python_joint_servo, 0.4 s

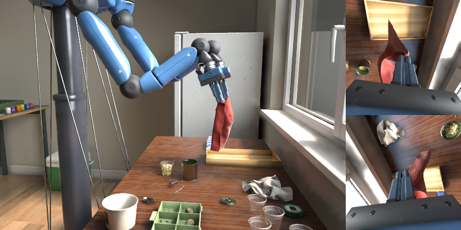R joints -14 23 103 -8 -105 -71, 605 -117 1083, 37 -5 -93, -92 14 -38, 2. L joints -18 31 91 -4 -104 -79, 631 52 1082, 30 -3 -95, 95 -9 30, 1. Torso joints 787. Base. Camera 619 -1282 1215, -17 97 -17, 98 17 0
right.servo_j([-0.245, 0.405, 1.796, -0.146, -1.837, -1.244])
right.gripper.move(0.002)
left.servo_j([-0.313, 0.540, 1.585, -0.066, -1.823, -1.374])
left.gripper.move(0.001)
torso.move(0.787)
base.move(0.000, 0.000, 0.000)

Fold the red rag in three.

right.servo_j([-0.245, 0.404, 1.797, -0.146, -1.837, -1.245])
left.servo_j([-0.314, 0.540, 1.587, -0.066, -1.823, -1.374])
